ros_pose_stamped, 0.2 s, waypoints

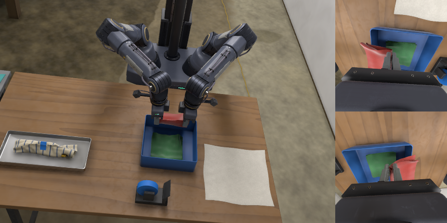R 541 -63 135, -5 5 -100, -100 0 5, 12. L 540 57 134, -5 -5 -100, 100 0 -5, 4. Base. Camera 1533 -121 1248, -68 7 -73, -3 99 12
right_pose: {position: {x: 0.5408, y: -0.0630, z: 0.1349}, orientation: {x: 0.708, y: -0.705, z: -0.034, w: 0.000}}
right_gripper: {position: 0.0116}
left_pose: {position: {x: 0.5395, y: 0.0575, z: 0.1345}, orientation: {x: 0.706, y: 0.707, z: -0.033, w: 0.000}}
left_gripper: {position: 0.0037}
base: {forward: 0.0000, left: 0.0000, turn_left: 0.000}

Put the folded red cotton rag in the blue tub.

right_pose: {position: {x: 0.5548, y: -0.0630, z: 0.1231}, orientation: {x: 0.708, y: -0.705, z: -0.038, w: 0.005}}
right_gripper: {position: 0.0071}
left_pose: {position: {x: 0.5536, y: 0.0574, z: 0.1227}, orientation: {x: 0.706, y: 0.707, z: -0.038, w: -0.004}}
left_gripper: {position: 0.0038}
base: {forward: 0.0000, left: 0.0002, turn_left: 0.000}
